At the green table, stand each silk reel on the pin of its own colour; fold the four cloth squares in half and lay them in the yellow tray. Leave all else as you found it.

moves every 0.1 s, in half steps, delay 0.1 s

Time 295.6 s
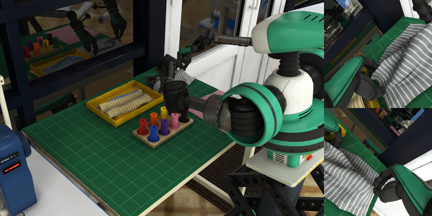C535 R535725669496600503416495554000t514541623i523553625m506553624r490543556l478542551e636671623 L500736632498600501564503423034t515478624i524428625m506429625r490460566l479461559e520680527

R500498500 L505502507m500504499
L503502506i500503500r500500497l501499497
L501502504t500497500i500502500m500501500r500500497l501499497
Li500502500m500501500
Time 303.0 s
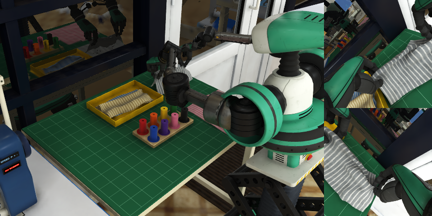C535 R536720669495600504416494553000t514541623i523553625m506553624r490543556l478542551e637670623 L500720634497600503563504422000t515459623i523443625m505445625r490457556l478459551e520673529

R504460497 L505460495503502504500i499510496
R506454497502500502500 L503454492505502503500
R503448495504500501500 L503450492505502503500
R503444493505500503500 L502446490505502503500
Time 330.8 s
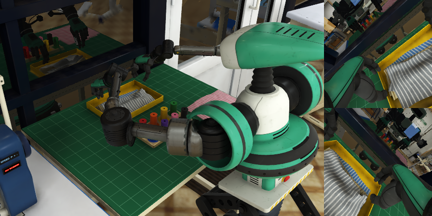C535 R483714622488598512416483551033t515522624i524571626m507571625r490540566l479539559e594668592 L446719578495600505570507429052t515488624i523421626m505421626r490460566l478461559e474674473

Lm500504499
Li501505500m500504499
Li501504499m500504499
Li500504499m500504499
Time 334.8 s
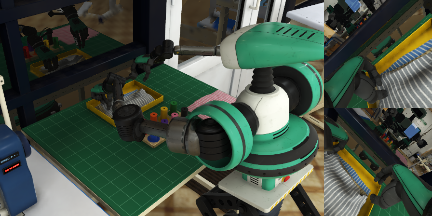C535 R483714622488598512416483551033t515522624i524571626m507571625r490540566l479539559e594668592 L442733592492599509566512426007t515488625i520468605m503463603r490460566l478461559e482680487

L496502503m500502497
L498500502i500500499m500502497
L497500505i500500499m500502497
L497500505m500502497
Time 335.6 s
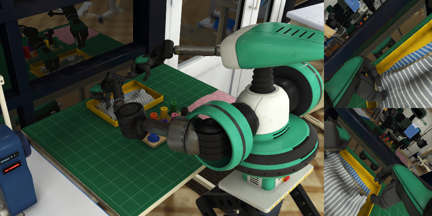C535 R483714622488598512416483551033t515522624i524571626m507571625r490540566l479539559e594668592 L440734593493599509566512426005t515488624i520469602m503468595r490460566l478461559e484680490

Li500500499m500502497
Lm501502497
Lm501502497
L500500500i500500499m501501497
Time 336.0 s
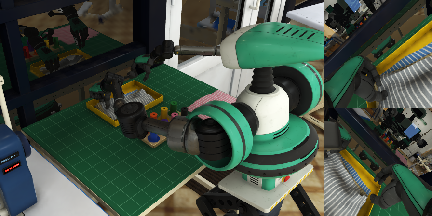C535 R483714622488598512416483551033t515522624i524571626m507571625r490540566l479539559e594668592 L440734594493599509566512426003t515488624i520469601m504470591r490460566l478461559e484680490

hold
L500496500m501500498
L500490500i500500499
L502484498
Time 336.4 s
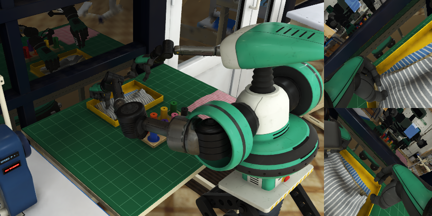C535 R483714622488598512416483551033t515522624i524571626m507571625r490540566l479539559e594668592 L440733594493599509566512426003t515488624i520469600m505471588r490460566l478461559e484680490

L503480495m500500499e491486491
L505476493i500500499
L508474489m500500499
L515478480i499500499m500500499
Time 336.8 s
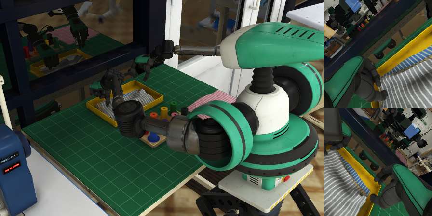C535 R483714622488598512416483551033t515522624i524571626m507571625r490540566l479539559e594668592 L441729593492599509566512426003t515488624i520469598m505471587r490460566l478461559e482677489

L518480473i499500499
L525484466m500500499
L531488461i499500499
L532494459i500500499m500500499
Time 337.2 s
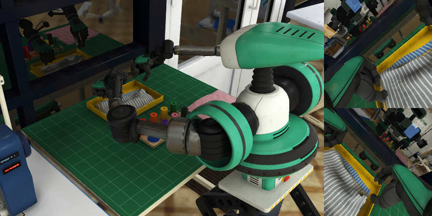C535 R483714622488598512416483551033t515522624i524571626m507571625r490540566l479539559e594668592 L446725585492599509566512426003t515488624i519470597m505471586r490460566l478461559e477677478

L530498459i500500499
L529502463i500500499m500500499
L526504468i500500499e489496467
L520504473i500500499
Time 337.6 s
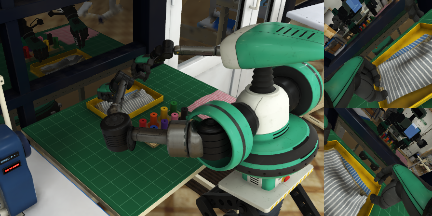C535 R483714622488598512416483551033t515522624i524571626m507571625r490540566l479539559e594668592 L452725578492599509566512426002t515488624i519470596m505471585r490460566l478461559e474678471

L515504480i500500499m500499499
L510506486i500500499
L505504493i500500499
L504502497i500500499m500500499
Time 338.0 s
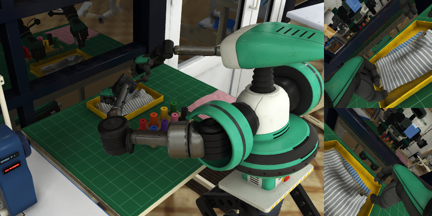C535 R483714622488598512416483551033t515522624i524571626m507571625r490540566l479539559e594668592 L455726574492599509566512426003t515488624i519470594m505470584r490460566l478461559e473677467

Li500500499
Li500500499m500500499
Li500500499m500500499
L500500500i500500499
L500506500i500500499m500500499
L500514500i500500499
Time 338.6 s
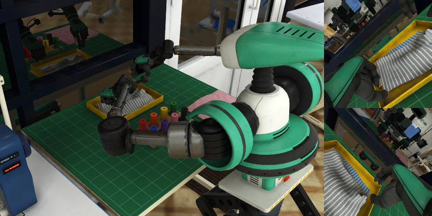C535 R483714622488598512416483551033t515522624i524571626m507571625r490540566l479539559e594668592 L455727574492599509566512426003t515488624i519470592m505470583r490460566l478461559e473677467

L502518500i500500499
L502520500i500500499m500499499
L500522500i500500499
L500522500i500500499
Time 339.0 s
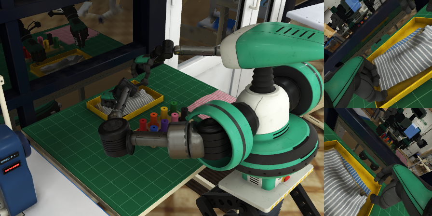C535 R483714622488598512416483551033t515522624i524571626m507571625r490540566l479539559e594668592 L455731574493599509566512426003t515488624i519470591m505469581r490460566l478461559e473679467

L502518500i500500499m500500499
L500514502i500500499
L498510502i500500499m500500499
L498506502i500500499m500499499
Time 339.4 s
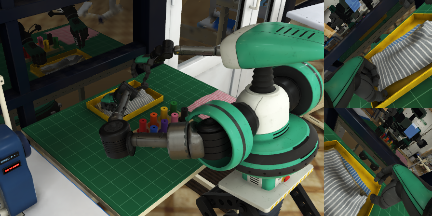C535 R483714622488598512416483551033t515522624i524571626m507571625r490540566l479539559e594668592 L455735575493599509566512426003t515488624i519470590m505469580r490460566l478461559e474681467

L498502502i500500499
L496500503i500500499m500499499
L496500503i500500499m500500499
L497500505i500500499m500500499
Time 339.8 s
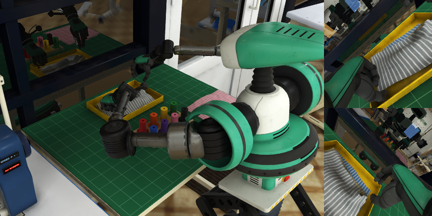C535 R483714622488598512416483551033t515522624i524571626m507571625r490540566l479539559e594668592 L455735575493599509566512426004t515488624i519470588m505468579r490460566l478461559e474681468

L497498505i500500499m500500499
L495498505i500500499
L495498505i500500499m500499499
L497498505i500500499
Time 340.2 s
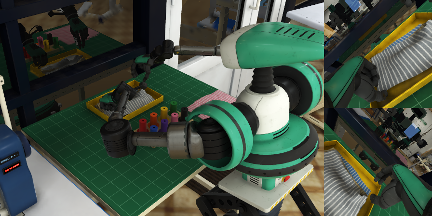C535 R483714622488598512416483551033t515522624i524571626m507571625r490540566l479539559e594668592 L454735576493599509566512426004t515488624i519470587m505468578r490460566l478461559e474681469

L497498505i500500499m500499499
Li500500499m500500499
L496498503i500500499m500500499
L497498505i500500499m500500499
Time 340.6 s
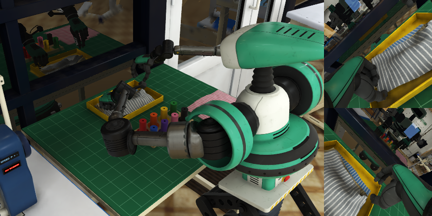C535 R483714622488598512416483551033t515522624i524571626m507571625r490540566l479539559e594668592 L453735577493599509566512426004t515488624i519470586m505467577r490460566l478461559e474681470

L497498505i500500499
L496500503i500500499m500499499
Li500500499
Li500500499m500499499
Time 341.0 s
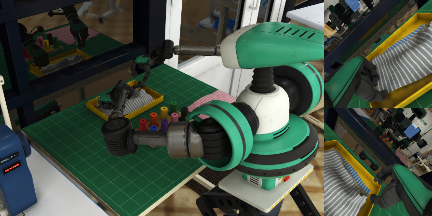C535 R483714622488598512416483551033t515522624i524571626m507571625r490540566l479539559e594668592 L452735578492599509566512426005t515488624i519470584m505466575r490460566l478461559e475681471

Li500500499m500499499
L500498500i500500499
Li500500499m500500499
L500500500i500500499m500500499
hold
L500502502i500500499m500499499
L498500502
L496500503m500499499
L497500505i500500499
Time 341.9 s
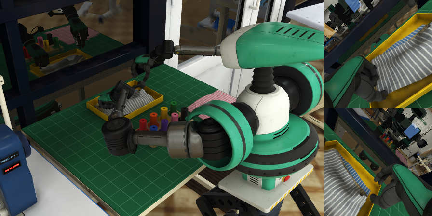C535 R483714622488598512416483551033t515522624i524571626m507571625r490540566l479539559e594668592 L452735578493599509566512426006t515488624i519469583m505465573r490460566l478461559e475681471

L497500505
hold
L496500503i500499499
L496500503
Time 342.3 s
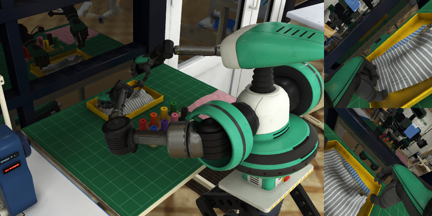C535 R483714622488598512416483551033t515522624i524571626m507571625r490540566l479539559e594668592 L451735579493599509566512426006t515488624i519469582m505464572r490460566l478461559e475681472

L496500503
L496500503i500500499
L497500505
L497500505i500500499
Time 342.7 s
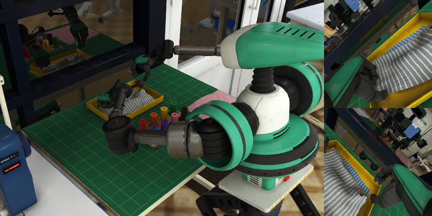C535 R483714622488598512416483551033t515522624i524571626m507571625r490540566l479539559e594668592 L450735580493599509566512426006t515488624i519469581m505464572r490460566l478461559e475681473

Li500500499
L498500502
L498500502
Li500499499
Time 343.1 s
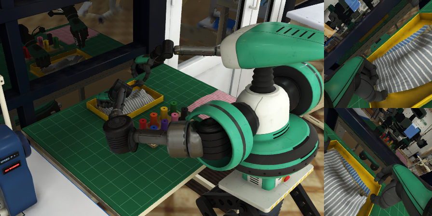C535 R483714622488598512416483551033t515522624i524571626m507571625r490540566l479539559e594668592 L450735580493599509566512426006t515488624i519469579m505464572r490460566l478461559e476681473

hold
hold
L498500500i500500499
L498500502
L497500505i500500499
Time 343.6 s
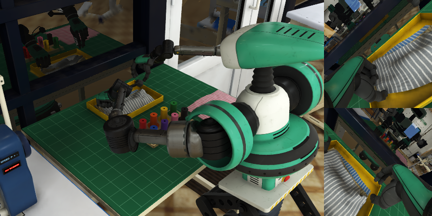C535 R483714622488598512416483551033t515522624i524571626m507571625r490540566l479539559e594668592 L449735581493599509566512426007t515488624i519468578m505464572r490460566l478461559e476681474

L497500505i500500499
L496500503
L496500503
L496500503i500499499
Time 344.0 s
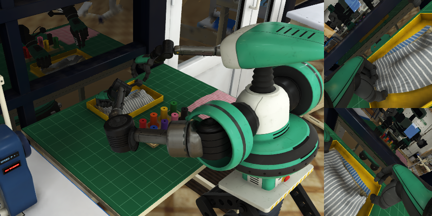C535 R483714622488598512416483551033t515522624i524571626m507571625r490540566l479539559e594668592 L449735582493599509566512426007t515488624i519468577m505464572r490460566l478461559e476681475

L496500503e498494502
L499500504e498494502
L496500503i500500499e501498504
L496500503
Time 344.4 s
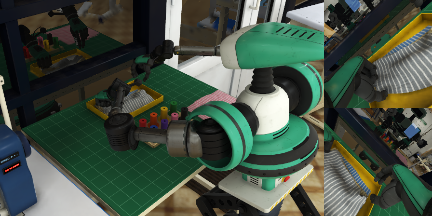C535 R483714622488598512416483551033t515522624i524571626m507571625r490540566l479539559e594668592 L448735582493599509566512426008t515488624i519467576m505464572r490460566l478461559e476680475

L496500503i500500499
hold
L500500502i500499499
hold
hold
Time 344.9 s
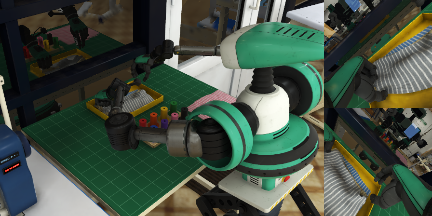C535 R483714622488598512416483551033t515522624i524571626m507571625r490540566l479539559e594668592 L447735583493599509566512426008t515488624i519466575m505464572r490460566l478461559e476680476

L500498500i500500499
L500494500
L500490500
L500488500i500499499
L502484498
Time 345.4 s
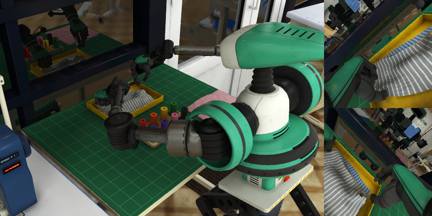C535 R483714622488598512416483551033t515522624i524571626m507571625r490540566l479539559e594668592 L447734583492599509566512426008t515488624i519466574m505464572r490460566l478461559e476680476

L502480498
L502476498i501500499
L504474497
L505470495
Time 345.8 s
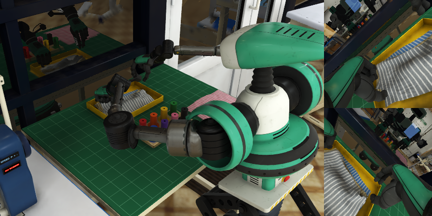C535 R483714622488598512416483551033t515522624i524571626m507571625r490540566l479539559e594668592 L448730583492599509566512426008t515488624i520465572m505464572r490460566l478461559e476679475

L505466493
L505464491
L507466491
L507470493
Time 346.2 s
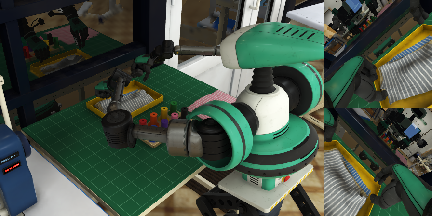C535 R483714622488598512416483551033t515522624i524571626m507571625r490540566l479539559e594668592 L449723581492599509566512426008t515488624i520465572m505464572r490460566l478461559e475676474

L505476495e495484495
L504486497
hold
hold
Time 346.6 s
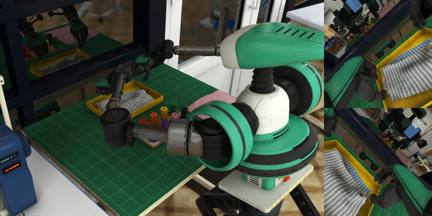C535 R483714622488598512416483551033t515522624i524571626m507571625r490540566l479539559e594668592 L450719580492599509566512426008t515488624i520465572m505464572r490460566l478461559e474674472

L494502503
L488506504
L481512507
L473518510
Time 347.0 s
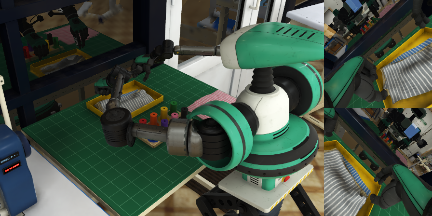C535 R483714622488598512416483551033t515522624i524571626m507571625r490540566l479539559e594668592 L448719581493599509566512426008t515488624i520465572m505464572r490460566l478461559e474674473

L469524511
L470526513
L471528512
L473526510
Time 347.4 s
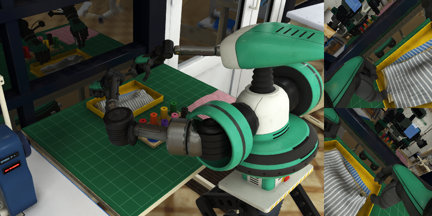C535 R483714622488598512416483551033t515522624i524571626m507571625r490540566l479539559e594668592 L442725583493599509566511426008t515488624i520465572m505464572r490460566l478461559e475676476

L481524509
L489522506
L494520503
L496516503
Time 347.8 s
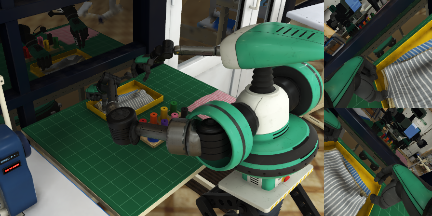C535 R483714622488598512416483551033t515522624i524571626m507571625r490540566l479539559e594668592 L438731585493599509566511426008t515488624i520465572m505464572r490460566l478461559e478679480

L500512502
L500508500
L500506498
hold
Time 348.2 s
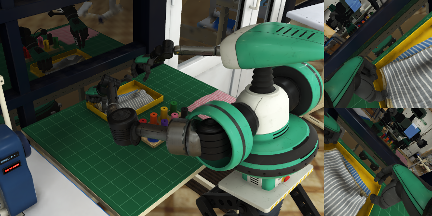C535 R483714622488598512416483551033t515522624i524571626m507571625r490540566l479539559e594668592 L437733585493599509566512426008t515488624i520465572m505464572r490460566l478461559e478680481

L502502498
L504500497
L503500495
L503500495
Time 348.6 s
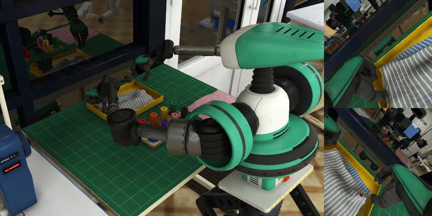C535 R483714622488598512416483551033t515522624i524571626m507571625r490540566l479539559e594668592 L438733585492599509566512426008t515488624i520465572m505464572r490460566l478461559e478680480

L504500497
L504498497
L503498495
L503500495
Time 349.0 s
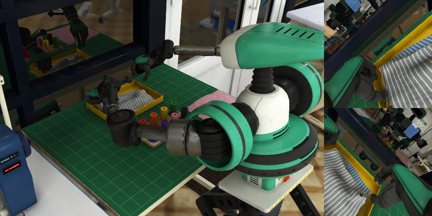C535 R483714622488598512416483551033t515522624i524571626m507571625r490540566l479539559e594668592 L439733584492599509566512426008t515488624i520465572m505464572r490460566l478461559e478680479

L503500495
L503500495
L503498495
L504498497
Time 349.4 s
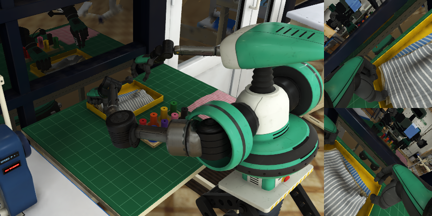C535 R483714622488598512416483551033t515522624i524571626m507571625r490540566l479539559e594668592 L439733583492599509566512426008t515488624i520465572m505464572r490460566l478461559e477680478

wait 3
L502500500
L502502500
hold
L502502500
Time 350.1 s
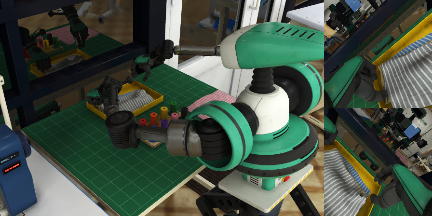C535 R483714622488598512416483551033t515522624i524571626m507571625r490540566l479539559e594668592 L440733583493599509566512426008t515488624i520465572m505464572r490460566l478461559e477680478

hold
L504500497
hold
L501500496
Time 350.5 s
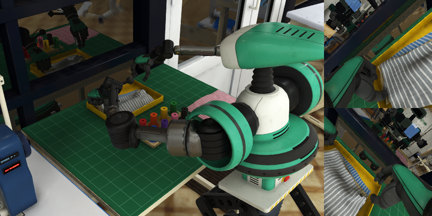C535 R483714622488598512416483551033t515522624i524571626m507571625r490540566l479539559e594668592 L440734583493599509566512426008t515488624i520465572m505464572r490460566l478461559e477680477

L503500495
L503500495
L503498495
hold
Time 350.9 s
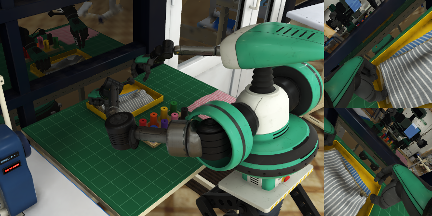C535 R483714622488598512416483551033t515522624i524571626m507571625r490540566l479539559e594668592 L441734582492599509566512426008t515488624i520465572m505464572r490460566l478461559e476680476

L504500497
L504500497
L503500495
Le497494494
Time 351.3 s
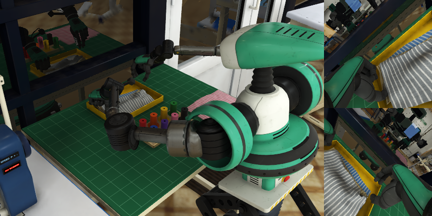C535 R483714622488598512416483551033t515522624i524571626m507571625r490540566l479539559e594668592 L441734582492599509566512426008t515488624i520465572m505464572r490460566l478461559e476681476

L504500497
L504498497
hold
hold
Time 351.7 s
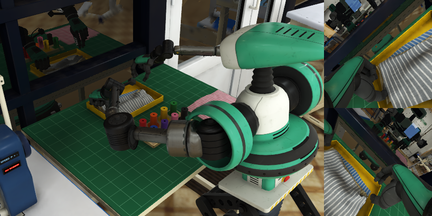C535 R483714622488598512416483551033t515522624i524571626m507571625r490540566l479539559e594668592 L442734581492599509566512426008t515488624i520465572m505464572r490460566l478461559e476680475

hold
L502500498
L503500495
L505500495
L505500495
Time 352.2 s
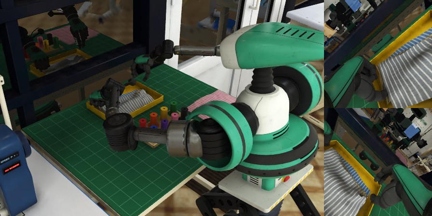C535 R483714622488598512416483551033t515522624i524571626m507571625r490540566l479539559e594668592 L442734580492599509566512426008t515488624i520465572m505464572r490460566l478461559e476680474

L503500495
L503498495
L504498497
L504500497
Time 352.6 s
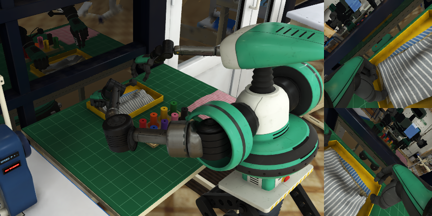C535 R483714622488598512416483551033t515522624i524571626m507571625r490540566l479539559e594668592 L443734580493599509566512426008t515488624i520465572m505464572r490460566l478461559e475680473

L503500495
L505498495
L505498495
hold
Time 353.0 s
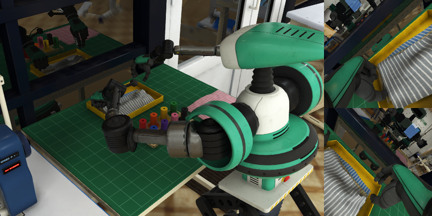C535 R483714622488598512416483551033t515522624i524571626m507571625r490540566l479539559e594668592 L444734579492599509566512426008t515488624i520465572m505464572r490460566l478461559e475680472

L503500495
L505500495
hold
L504498497
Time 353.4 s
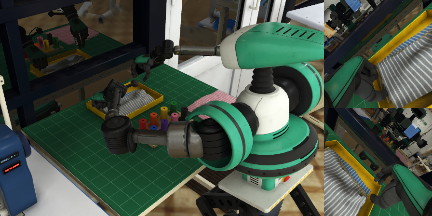C535 R483714622488598512416483551033t515522624i524571626m507571625r490540566l479539559e594668592 L445734578492599509566512426008t515488624i520465572m505464572r490460566l478461559e475680471

L505498495
L505500495
L503500495
L503498495
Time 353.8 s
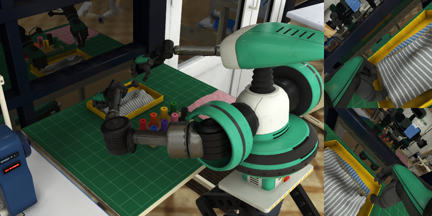C535 R483714622488598512416483551033t515522624i524571626m507571625r490540566l479539559e594668592 L446734577492599509566512426008t515488624i520465572m505464572r490460566l478461559e474680470

L503498495
L503500495
hold
hold
